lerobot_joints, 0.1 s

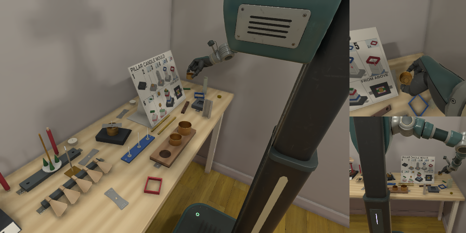R joints -35 76 -8 81 15 14 110, 409 -495 131, 34 54 -77, 85 -53 0, 24, tips 15 19 124, 15 70 125, 6 45 63, -10 42 56, -22 42 51. Torso joints 785. Base. Camera 0 478 530, 38 -75 -55, -87 -48 5
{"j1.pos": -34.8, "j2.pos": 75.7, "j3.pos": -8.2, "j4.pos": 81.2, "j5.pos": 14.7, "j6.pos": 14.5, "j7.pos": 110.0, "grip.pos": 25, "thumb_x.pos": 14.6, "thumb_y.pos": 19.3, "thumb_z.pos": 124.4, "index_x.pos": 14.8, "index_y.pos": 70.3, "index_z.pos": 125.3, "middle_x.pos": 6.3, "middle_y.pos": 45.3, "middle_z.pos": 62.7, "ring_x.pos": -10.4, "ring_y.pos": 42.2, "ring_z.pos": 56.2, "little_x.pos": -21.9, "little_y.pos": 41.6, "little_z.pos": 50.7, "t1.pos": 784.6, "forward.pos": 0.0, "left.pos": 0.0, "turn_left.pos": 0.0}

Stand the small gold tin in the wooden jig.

{"j1.pos": -50.0, "j2.pos": 75.5, "j3.pos": 3.4, "j4.pos": 88.3, "j5.pos": 16.6, "j6.pos": 16.6, "j7.pos": 103.4, "grip.pos": 9, "thumb_x.pos": 15.2, "thumb_y.pos": 32.3, "thumb_z.pos": 122.4, "index_x.pos": 16.8, "index_y.pos": 58.3, "index_z.pos": 122.8, "middle_x.pos": 6.4, "middle_y.pos": 44.5, "middle_z.pos": 63.2, "ring_x.pos": -10.7, "ring_y.pos": 42.4, "ring_z.pos": 56.0, "little_x.pos": -21.5, "little_y.pos": 41.6, "little_z.pos": 50.6, "t1.pos": 785.0, "forward.pos": 0.0, "left.pos": 0.0, "turn_left.pos": 0.0}
